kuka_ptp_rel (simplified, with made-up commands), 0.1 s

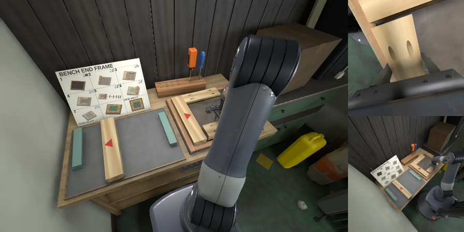R joints 40 34 99 0 47 -130, 370 -260 58, 0 0 -100, 100 0 0, 70. Torso joints 507. Base. Head -20 49. Camera 14 125 680, 62 -23 -75, -35 -94 0

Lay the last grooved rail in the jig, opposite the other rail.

PTP_REL {A1 -0.12, A2 0.14, A3 0.41, A4 -0.01, A5 -0.56, A6 0.13}
GRIP(59.6)
